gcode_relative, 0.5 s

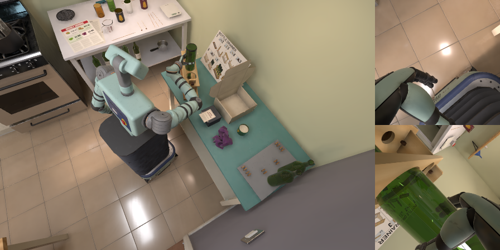R 591 65 1069, 89 -46 -2, 46 89 1, 65, tips 13 0 105, 18 80 106, 4 76 106. L 33 268 468, 15 -77 -62, -1 -63 78, 81, tips 13 10 103, 18 -89 104, 3 -90 105. Base. Camera -153 -609 2036, 33 29 -90, 72 -69 4

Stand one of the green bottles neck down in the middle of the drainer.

T1 G91 G1 X0.0 Y-0.1 Z-12.7 A0.0 B0.0 C0.0 S50.5
